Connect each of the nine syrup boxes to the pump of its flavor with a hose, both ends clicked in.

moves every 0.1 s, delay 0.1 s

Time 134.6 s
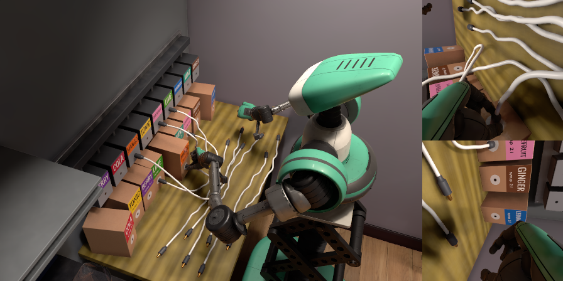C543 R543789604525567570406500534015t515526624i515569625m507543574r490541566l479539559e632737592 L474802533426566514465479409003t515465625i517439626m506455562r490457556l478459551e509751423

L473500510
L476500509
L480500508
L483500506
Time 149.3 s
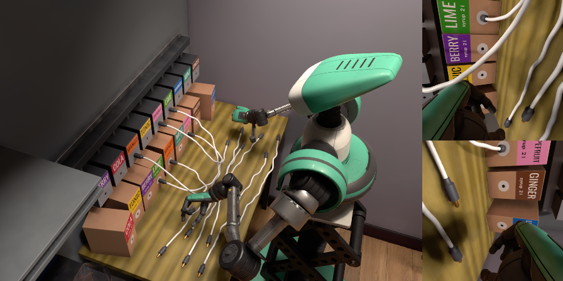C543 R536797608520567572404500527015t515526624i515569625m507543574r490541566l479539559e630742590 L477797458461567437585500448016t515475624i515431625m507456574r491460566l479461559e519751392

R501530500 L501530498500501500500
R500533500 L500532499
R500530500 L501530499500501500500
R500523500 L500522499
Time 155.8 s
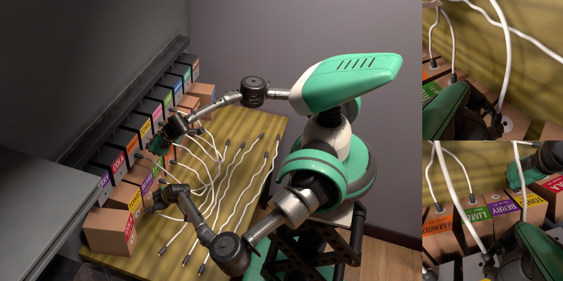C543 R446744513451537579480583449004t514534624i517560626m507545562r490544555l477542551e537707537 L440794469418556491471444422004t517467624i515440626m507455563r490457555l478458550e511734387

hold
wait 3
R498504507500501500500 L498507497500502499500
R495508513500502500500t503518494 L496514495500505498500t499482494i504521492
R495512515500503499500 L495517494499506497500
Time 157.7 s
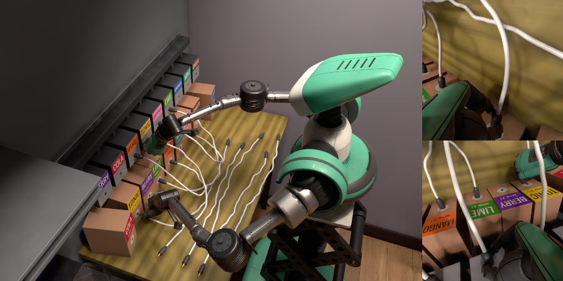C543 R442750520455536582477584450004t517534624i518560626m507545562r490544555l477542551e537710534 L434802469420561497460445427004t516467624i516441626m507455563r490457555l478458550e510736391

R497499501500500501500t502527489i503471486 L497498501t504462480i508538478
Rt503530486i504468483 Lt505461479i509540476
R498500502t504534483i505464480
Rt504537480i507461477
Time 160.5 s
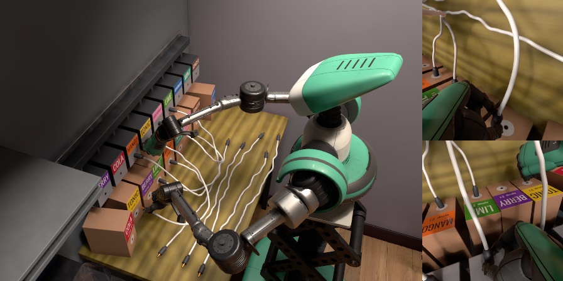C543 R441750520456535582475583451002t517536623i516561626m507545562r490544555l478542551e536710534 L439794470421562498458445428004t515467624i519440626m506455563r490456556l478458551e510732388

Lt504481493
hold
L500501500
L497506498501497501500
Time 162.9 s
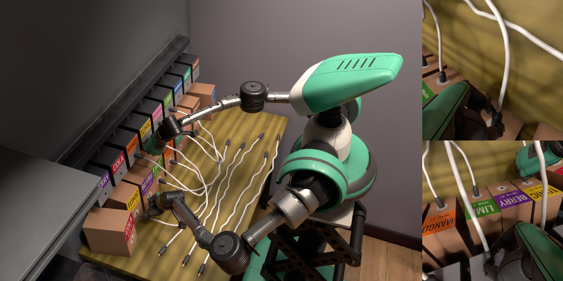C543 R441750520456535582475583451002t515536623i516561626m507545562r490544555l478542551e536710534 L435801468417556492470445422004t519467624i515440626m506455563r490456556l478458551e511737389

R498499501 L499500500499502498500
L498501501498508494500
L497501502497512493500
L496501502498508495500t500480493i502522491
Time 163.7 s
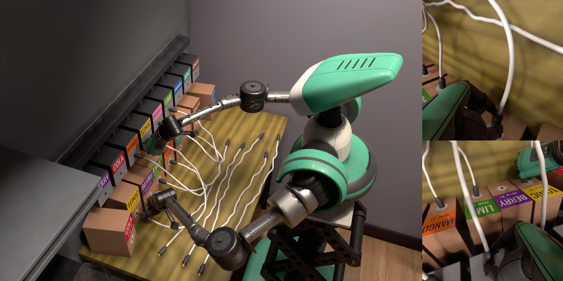C543 R441750520456535582475583451002t515536623i516561626m507545562r490544555l478542551e536710534 L434802469421562500457445428004t516467624i519441626m506455563r490456556l478458551e509735392

L494497501500501498500t502477491i501523490r500501500
L493497501499502498500t502473489i502528487
L492497502499502498500t503469486i504532484
Rt503535482 Lt503466483i506534481
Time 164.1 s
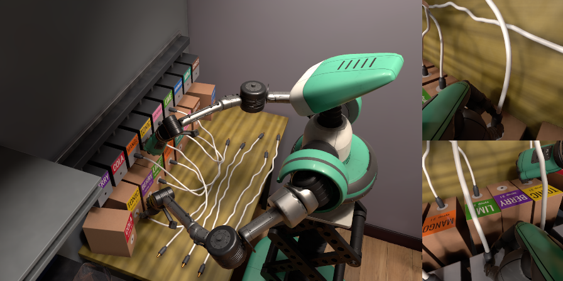C543 R441749520456535582475583451002t513536623i516561626m507545562r490544555l478542551e536710534 L433802469423564501454446430004t517467624i516441626m506455563r490457556l478458551e508735393

Lt503462480i507538478
Lt503461479i508539476
hold
Li508540476
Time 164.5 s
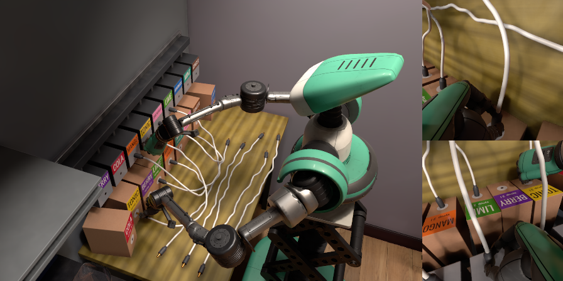C543 R441749520456535583475583451002t513536623i516561626m507545562r490544555l478542551e537710534 L433802469424565501453446430003t518465623i516440626m506455563r490457556l478458551e508735393

hold
Lt502463480
Rt505535482
hold
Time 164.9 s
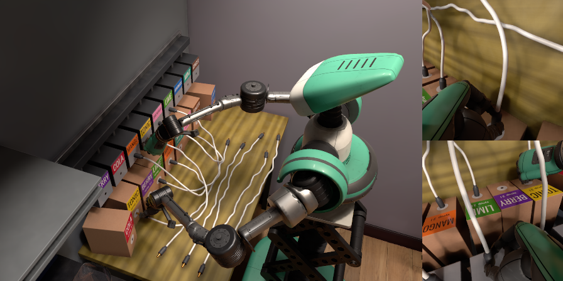C543 R441749520456535583475583451002t513536623i516561626m507545562r490544555l478542551e536710534 L433802469424565501453446430003t519465623i516440626m506455563r490457556l478458551e508735394

hold
L499499500
L504498497
L504499496
L502499497t500469485i507536481r500499499
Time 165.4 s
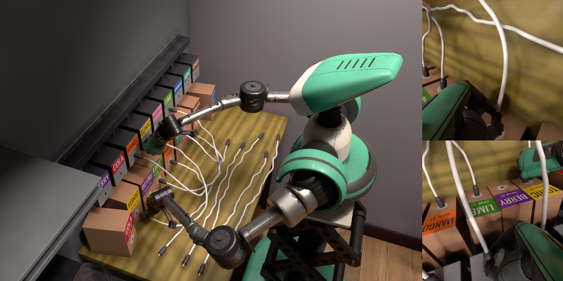C543 R441750521456535583475583451002t513536623i516561625m507545562r490544555l478542551e536710534 L434801469424564501453446430003t518465623i515440626m506455563r490457556l478458551e508735392

Lt498477491i505529487m500499498r500499498l500500499
Lt497484495i504522492
L500499500m501500500
Lt502481494i502520492r500500501l501500501
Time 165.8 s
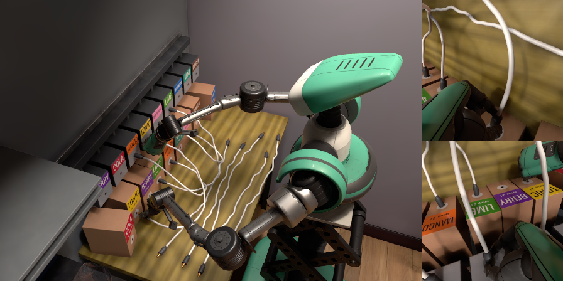C543 R441750521456535583475583451002t513536623i516561625m507545562r490544555l478542551e536710534 L434801468423564501453446430005t513467624i518441626m506454561r490456555l477458550e509734391

hold
Rt506535482i509458474 Lt505480493m500500501
hold
hold
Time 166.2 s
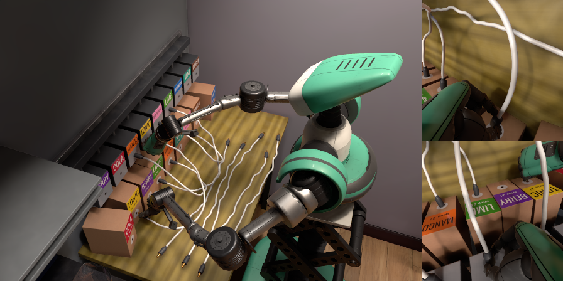C543 R441750521456535583475583451002t514536623i516561625m507545562r490544555l478542551e536710534 L434801468423564501453446430004t512467624i518441626m507454562r490456556l478458551e509734391

Lt506480493
hold
hold
hold
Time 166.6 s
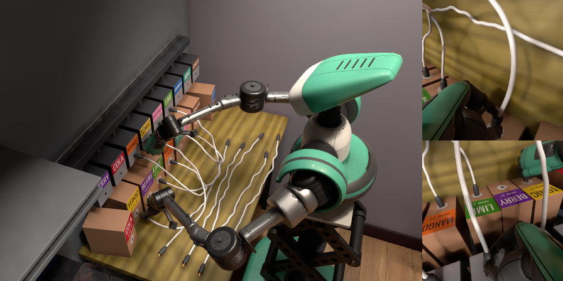C543 R441750521456535582475583451002t514536623i516561625m507545562r490544555l478542551e536710534 L434801468423564501453446430005t515467624i518441626m507454563r490456556l478458551e509734391

hold
hold
hold
hold
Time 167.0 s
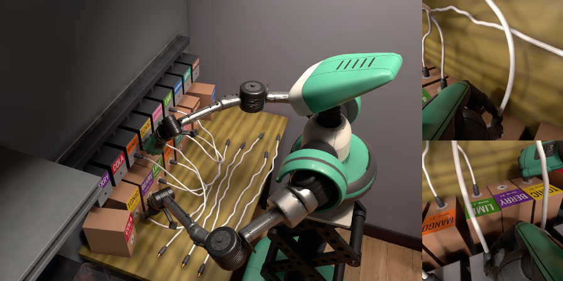C543 R441750521456535582475583451002t514536623i516561625m507545562r490544555l478542551e536710534 L434801468423564501453446430005t515467624i518441626m507454563r490456556l478458551e509734391

hold
Lt505480492
hold
hold
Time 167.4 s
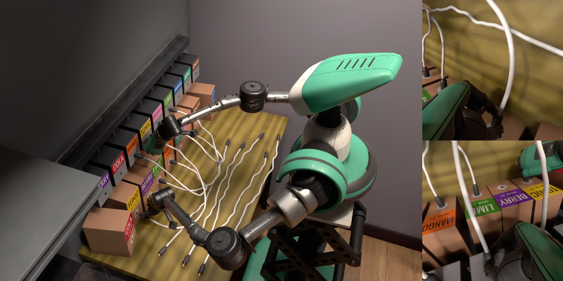C543 R441750521456535582475583451002t514536623i516561625m507545562r490544555l478542551e536710534 L434801468423564501453446430005t517467624i518441626m507454563r490456556l478458551e509734391

hold
Rt506536482
hold
hold
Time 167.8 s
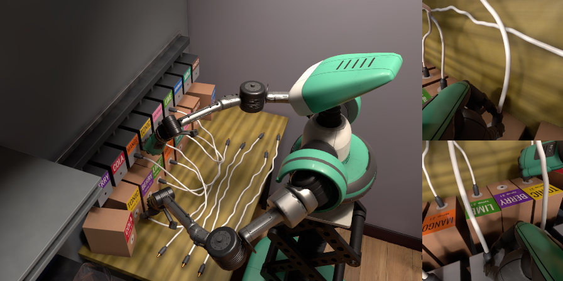C543 R441750521456535582475583451002t514536623i516561625m507545562r490544555l478542551e536710534 L434801468423564501453446430004t518467624i518440626m507454563r490456556l478458551e509734391

L500501501t501481494
L499501501
L498501501
Rt507536481 L497500501
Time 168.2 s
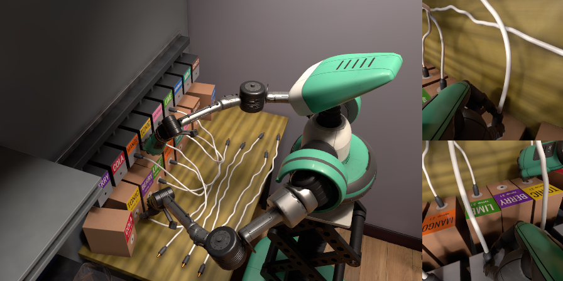C543 R441750521456535582475583451003t514536623i516561625m507545562r490544555l478542551e536710534 L434801469423564501453446430005t518467624i518440626m507454563r490456556l478458551e509735392

L497499501
L497499501
Rt506533483i509460477 L497499502500499501500
Rt504527488i507466483 L497500503500498502500
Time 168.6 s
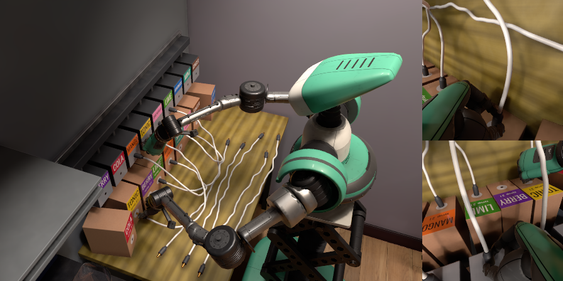C543 R441750520455535582475583451003t515535624i516561625m507545562r490544555l478542551e536710534 L433801469423564501453446430005t518467624i518440626m507454563r490456556l478458551e508735393

Rt505531485i508463479 L497500503501496502500
Rt506535482i509460476 L497499503501496502500t501476490i502524489
Rt506537481i510458475 Lt501472488i503528487
L498499502t502469486i505532484
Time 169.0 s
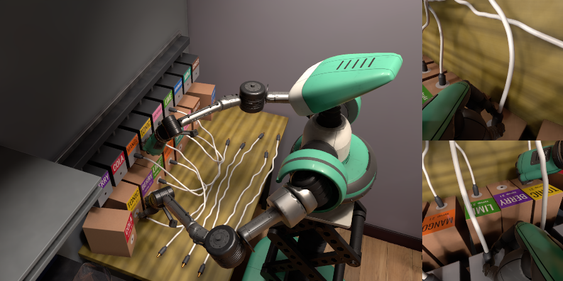C543 R441750520455535582475583451003t515535624i515561625m507545562r490544555l478542551e536710534 L432801470422563498458445428004t519466624i516440626m507454563r490456556l478458551e508735393

Rt505533483i509460477 Lt502466483i508535481e498497501
Rt504526489i507467483m500500499l500501499 Lt502463480i508538478
Rt503518494i505474489 Lt502461479i509540476
Rt502515495i504477491 Lt502462479
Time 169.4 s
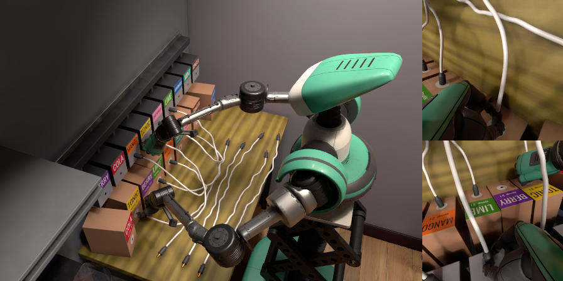C543 R441750520455535582475583451003t515535624i515561625m507545562r490544555l478542550e536710534 L432802470422562498458445428003t519465624i516440626m507454563r490456556l478458551e508735394

Rt503521492i505474488l501500500 Lt501462479
Rt503525490i505472487m500500501l501499501
Rt504529487i506468484
R498498502t505534484i507464480r500500501 L497498500501499501500t501464480i509541475
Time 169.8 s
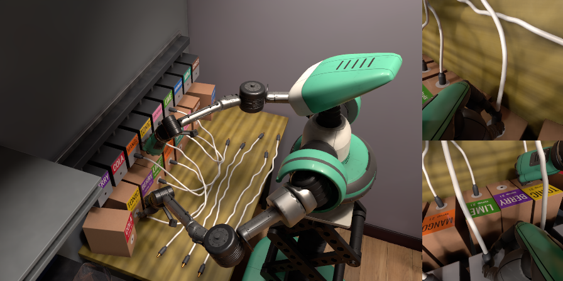C543 R441750520455535582475583451004t515534624i517560625m507545562r490544555l478542550e536710534 L432802470422562498458445428003t519465623i515440626m507454563r490456556l478458551e508735394

R494498504499501501500t505537481i507461477 L493497500502498501500
R491497507496501503500t505538480i508460475 L490496501505498500500
R490497509492501505500 L487496501508499498500
R489497512488500506500 L484496502512500496500t499465481i509543474
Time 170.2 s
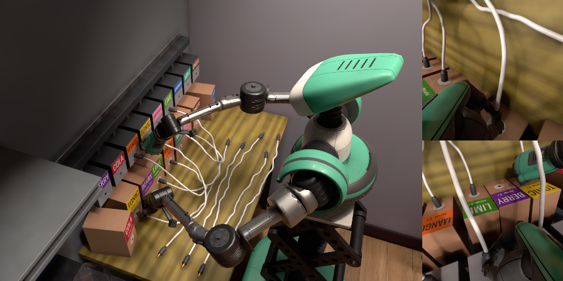C543 R440749521455537581473581448003t517535624i516561625m507545562r490544556l478542551e536710533 L431801470422563499459449424002t520463623i516438626m507454563r490456556l478458551e508735394

R488497513486500506500t503538479i508459476 L482496503515500495500
R487498514485500507500e504498525 L482496502516499495500t501466481i509543475
R487498513485501507500e506498525 L482497503516499496500
R488499513487501507500e505500523 L484497503514499497500
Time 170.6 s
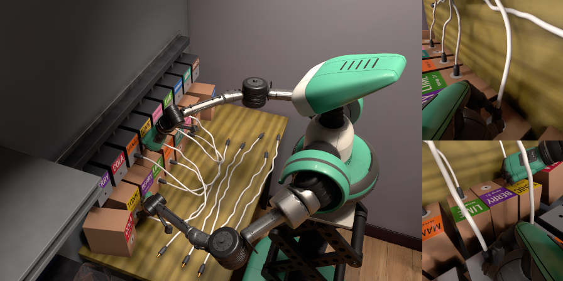C543 R439749521452549573468567433002t518536623i517562626m507545562r490544556l478542551e538711542 L429801470428569512455467417001t522462622i516437626m507454563r490456556l478458551e509737393

R488499512491501505500t503535481i506460477 L488498503511499498500
R492499508495501504500t502518493i502479492 L494499501507499499500
R496500503t501500500i499500500 L500501500
R499501501t500499500i499501500 L502501500
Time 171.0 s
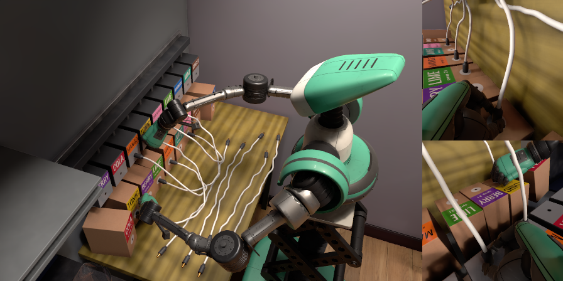C543 R439749521450555566465557426003t517535624i519561626m507545562r490544556l478542551e539711549 L428801470431569520454480413001t522462622i515437626m507454563r490456556l478458551e511739392

R500501500i499502500 L501501501
R500498499t501500499i499503500
R499494497t501498499i499504500
R499494496t499492500i498507500m500499505r500500503l500499501 L499500500
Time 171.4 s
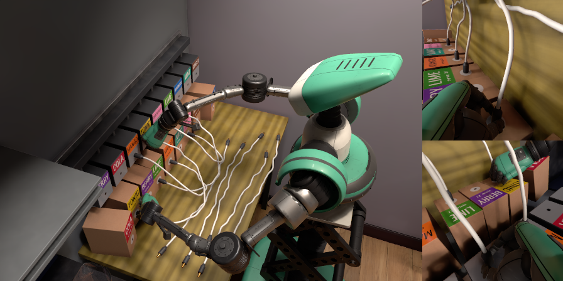C543 R439748521450555567464557426007t517533623i518564626m507545562r490544556l478542551e540711551 L429801470430569520455480413001t521462622i515437626m507454563r490456556l478458551e511739391

R499497497t498493501i497507500m500498507r500498506l501498505
Ri497506500m499498507r500496505l500499504
Rm499500506r500498505l500500504
Ri498504500m500500505r500500502l501499504
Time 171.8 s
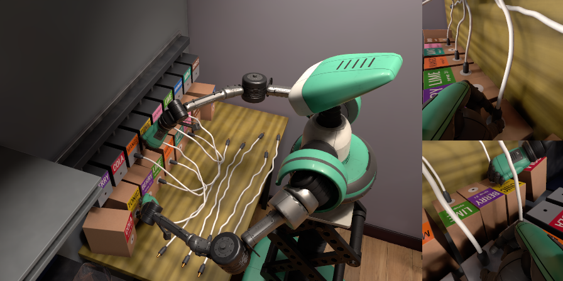C543 R439747520450555567464557426016t516526624i515570625m506543570r490541562l478540555e540710550 L429801470430569520455480413001t521462622i515437626m507454563r490456556l478458551e512739391

Rm500500502r500500502l501499504
Rt499499500i499503500m500500502r500499503 Lt501467483i509542477
R503501500500498500500i500500501r500500502 Lt500483493i504522492
R509504500500496500500i500499500r500500501 Lt500500499i500499500
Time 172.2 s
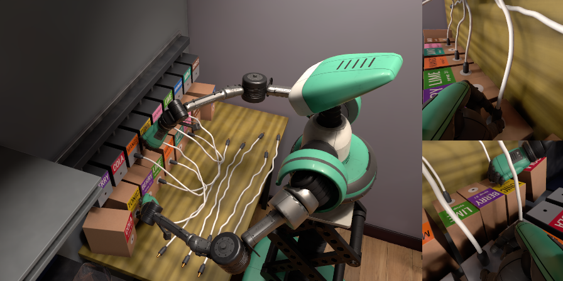C543 R439747520450555567464557426017t515525624i514571625m506543574r490540565l479539559e540710550 L429801470430569520455480413001t521462623i515438626m507454563r490456556l478458551e512739391

R514507499500495500500 Lt500500499
R515507499500495500500 Lt500501500i500499500
R511505499500496500500t500504500i500495500 L501497500t500502500i500499499
Ri500496500 L502493501t500503500i500498499
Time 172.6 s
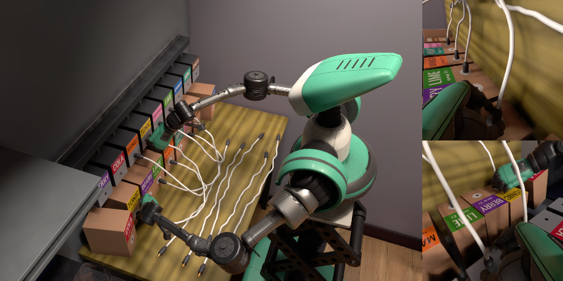C543 R444750519445554563469557424017t515525624i515570625m506543574r490540566l479539559e542712555 L429801470430569520455480413005t521465622i515435626m507454563r490456556l478458551e512739390

R500499500t500504500i500495500 L502492501t497508501i500495499m500500503r500500503l500501501
Rt500504500i500495500 Lt496508502i500497500m500502507r500502505l501502505
Rt500504500 Lt495506501m499502507r500503507l500502504
Ri501495500 Lt497503501i500501500m499501507r500501504l500501506
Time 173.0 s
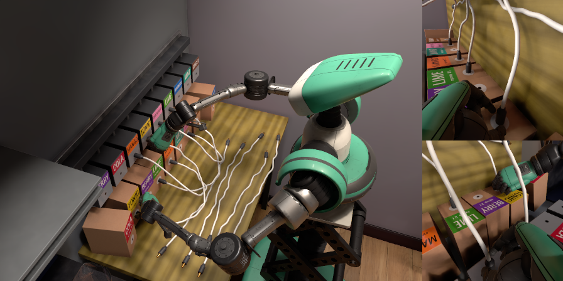C543 R444750519444554563470557424009t515530624i515564625m506543574r490540566l479539559e542713557 L429799470430569520455480413014t518472624i515431625m507456568r490458560l479460554e512738390

Rt500504500i501495500 Lt498502501m500500505r500500502l500501504
Rt500499500i501495500 Lm500500502r500500502l501501503
Rt501509497i501491497m500500499 Lt498501500m500500502
R500500500t503525490i504477489m500500497r500500498l500501498 Lr500500502l501500501
Rt505538481i507465480r500500497l501500497 Lt498502500r500501501l500500501
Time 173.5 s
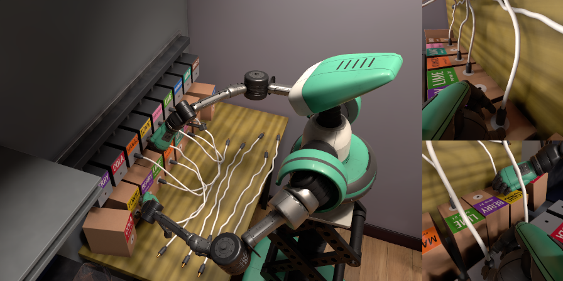C543 R444750519444555563470557424005t515532624i516560626m506543574r490540566l479539559e542713557 L429799470430569520455480413015t517474625i515431625m506457573r490459564l479461559e512738389

Rt505539479i508464478m500500497r500500497l501500497 Lt497502500r500501501
R497500502m500500497r500500497l501501498 Lr500501501
R494500505501500499500t503533483i506469482m500500497r500500497l501500498 Lt497502500
R491499507504500498500t504536480i507466479m500500497r500500497l500500498
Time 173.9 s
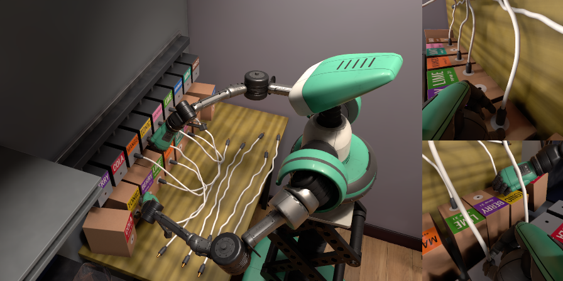C543 R445750519445555563470557424000t516537623i516556624m506544570r490540562l479540556e542713557 L430799470430569520455480413015t516474624i515431625m506457574r490460566l479461560e512738389

R488499509509500497500i507465479m500500497r500500497l500500498
R487501509513500496500t504536480m500500497r500501497l500500498
R485502511515500495500m500500497l500501498 Lt500500501
R484502513516500495500 Lt501499500
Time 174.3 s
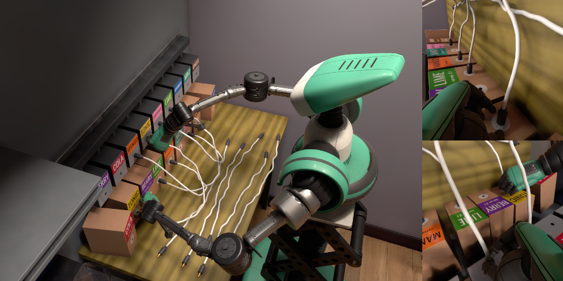C543 R444750519447551568473566429000t518537623i517556624m506544566r490540558l479540553e540711551 L430798470430568520455480413017t513476624i515431625m506457574r490460566l479461560e512738389

R484501513516500495500t502537480m500501498r500501499l500501499
R484501513514501497500 Lt501499500
R485501513511501498500t501537481l500501499 Lt501500500
R489501510507501499500t500533484i505470483
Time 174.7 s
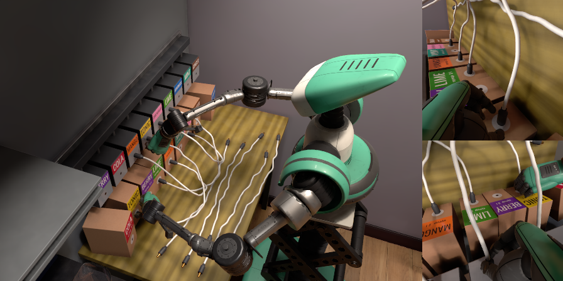C543 R444750519450541576480580443000t520536623i518556624m506545564r490542557l478541552e538709541 L430798470430568520455480413016t514475624i515431625m506457574r490460566l479461560e512738389

R495501506t497515494i502487494m500498503r500499502l500500502
R498501503t495495500i498506501m500500506r500499507l501497505
R499501502t495489501i498513502m500500509r500499506l500498504
R499499499501500501500t493489501i497514502
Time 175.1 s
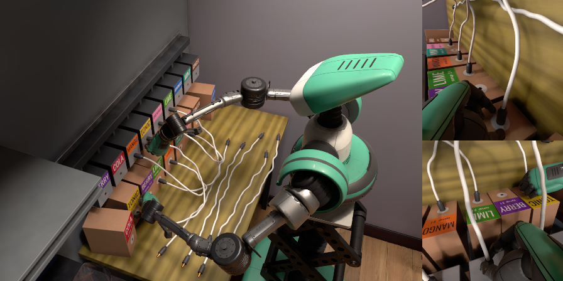C543 R444750519451538579481583448000t520535623i518556623m507543567r491541560l478540554e537709539 L430799470430569520455480413015t516474624i515431625m506457574r490460566l479461560e512738390

R498496495t494490501i497510501m500500505r500500502l500500502
R499495493t499497500i499502500m500500502r500500502 Lt498500500
Rt501501500i500499500
Rr500500502l500500502 Lt498501500
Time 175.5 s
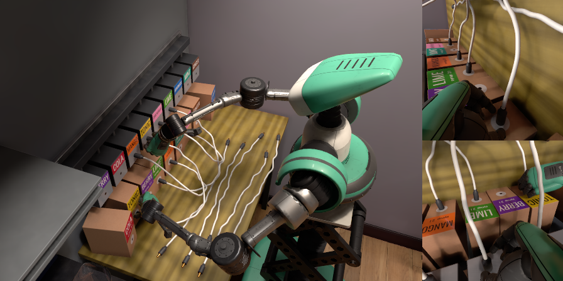C543 R443749518451537579480583449019t514523625i515570625m507544574r491540564l478539557e537709538 L430799470430569520455480413015t516474624i515431625m506457574r490460566l479461560e512738389

Lt498501500
Ri500499500 Lt497501500
Rl501500501 L500501500500499500500t497502500i500499500
L505504499501497501500
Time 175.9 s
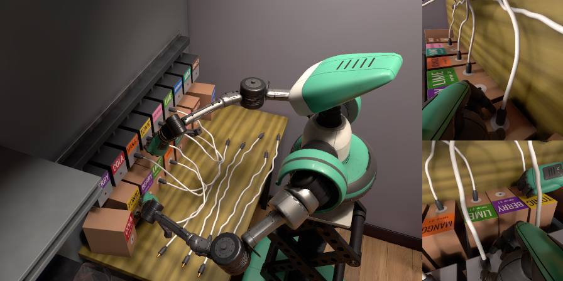C543 R443749517451537579480583449016t515525624i515569625m507544574r491540566l478539559e537709538 L430799470430569520455480413015t516474624i515431625m506457574r490460566l479461560e512738389

L510507498501494502500
L514509497501493503500t500501500
L513506498501494503500t501497500i500503500
L508503499t502495500i500505500
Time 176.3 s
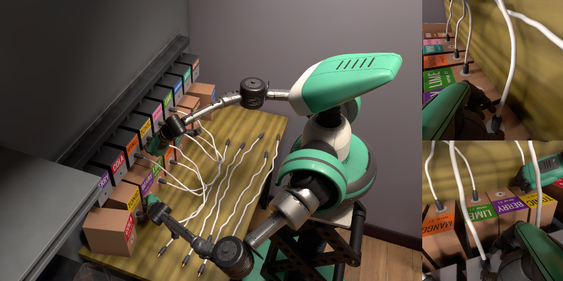C543 R443749517451537579480584449016t515525624i515568625m507544574r491540566l479539560e537709538 L433802469427566515463480409017t514476624i515430625m506457574r490460566l479461560e514738386

Lt501495500i500505500
Lt501496500i500505500
Lt500496500i500505500
L500499500i500505500
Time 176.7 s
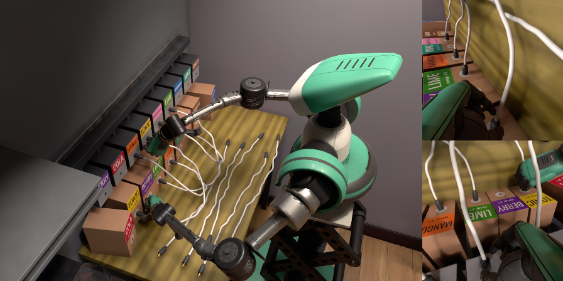C543 R443749517451537579480583449016t515525624i515568625m507544574r491540566l479539560e537709538 L434802469426566514465480409009t515470624i515436626m506457574r490460566l479461560e515738385

Lt500496500i500506500
Lt500501500i501506500
R500500500 Lt500499499i500502499
Lt501485495i502514494m500500498r500500498l500499498
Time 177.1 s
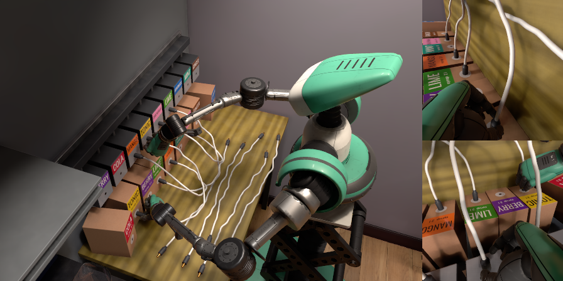C543 R443749517451537579480584449016t515525624i515568625m507544574r491540566l479539560e537709538 L434802469426566514464480409005t515469625i516441626m506457574r490460566l479461560e515738385

Lt502474490i504523489m500500497r500500497l501500497
Lt503469487i505527486m500500497l501500497
Lt503471487i505528485m500500497r500500497l501499497
L497498501t503470486i505530484m500500497r500500497l501500497
